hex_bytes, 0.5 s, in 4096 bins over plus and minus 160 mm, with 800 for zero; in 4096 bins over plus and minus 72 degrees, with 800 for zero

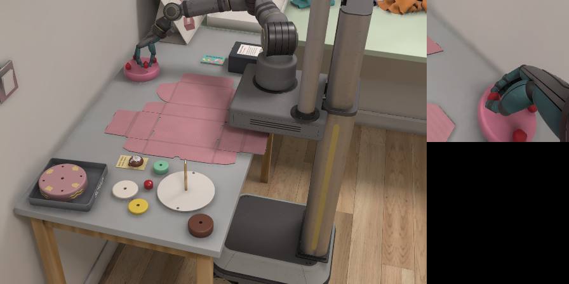R -238 1051 1786, 1 94 -34, -100 0 -3, 15, tips 13 25 104, 17 53 105, 3 54 105. Base. Camera 1120, 1 62 78, 100 -1 0

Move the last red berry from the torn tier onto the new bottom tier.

7D27E487F800800800FEB800800800800800800800800800800800800
